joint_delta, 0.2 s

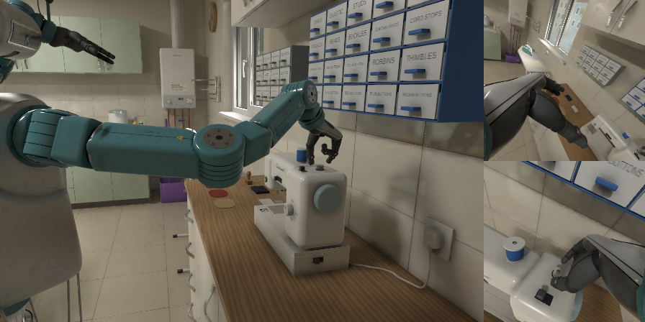R joints 74 66 -40 68 59 -73 45, 576 -582 310, 26 23 -94, 71 -71 2, 23, tips 15 21 124, 16 73 125, 7 44 69. L joints 131 38 -63 122 -99 90 -35, 381 43 601, 40 -79 -47, -87 -49 8, 96, tips 15 12 123, 21 -106 124, 4 -106 125. Torso joints 371. Camera -305 -847 503, 84 50 -21, 51 -86 0

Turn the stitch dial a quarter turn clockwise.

R521508504527502468473508t500494500i499505500m500500504
